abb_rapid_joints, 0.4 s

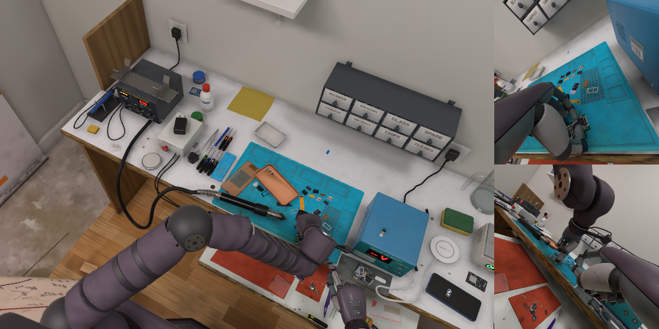R joints -68 -64 -97 139 -70 2 -26, 492 -333 811, 50 30 -81, 70 41 58, 0, tips 35 89 106, 29 117 140, 6 32 67, -9 29 61, -21 30 56. L joints -37 67 9 84 -78 57 118, 612 -211 780, 0 0 -100, -93 -37 0, 2, tips 17 -29 121, 17 -54 123, 7 -36 70, -9 -34 61, -22 -34 55. Torso joints 440. Camera 75 -186 1932, 51 21 -84, 46 -89 6
T_ROB_R: MoveAbsJ [-68.0,-63.7,-97.0,139.5,-69.9,2.4,-26.5], vmax, fine, tool0;
T_ROB_R: g_MoveTo 0.0;
T_ROB_R: Set_thumb [34.7,89.0,105.6];
T_ROB_R: Set_index [29.3,117.4,140.2];
T_ROB_R: Set_middle [5.6,31.6,67.0];
T_ROB_R: Set_ring [-8.5,28.9,61.0];
T_ROB_R: Set_little [-21.0,30.1,55.9];
T_ROB_L: MoveAbsJ [-37.5,67.5,9.0,83.8,-77.7,56.8,118.1], vmax, fine, tool0;
T_ROB_L: g_MoveTo 1.6;
T_ROB_L: Set_thumb [16.6,-28.8,121.2];
T_ROB_L: Set_index [16.6,-54.4,122.8];
T_ROB_L: Set_middle [6.9,-36.3,70.0];
T_ROB_L: Set_ring [-8.7,-34.3,61.3];
T_ROB_L: Set_little [-22.3,-33.8,54.8];
Set_torso [439.9];

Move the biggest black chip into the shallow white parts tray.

T_ROB_R: Set_thumb [34.6,89.4,105.2];
T_ROB_R: Set_middle [5.7,31.4,67.2];
T_ROB_R: Set_little [-21.2,30.1,56.7];
T_ROB_L: MoveAbsJ [-37.6,66.6,9.4,83.6,-76.9,57.5,117.1], vmax, fine, tool0;
T_ROB_L: g_MoveTo 0.0;
T_ROB_L: Set_thumb [16.6,-31.0,120.3];
T_ROB_L: Set_index [17.5,-51.3,121.0];
T_ROB_L: Set_middle [6.9,-36.4,70.0];
T_ROB_L: Set_ring [-8.6,-34.4,61.1];
T_ROB_L: Set_little [-22.3,-33.8,54.7];
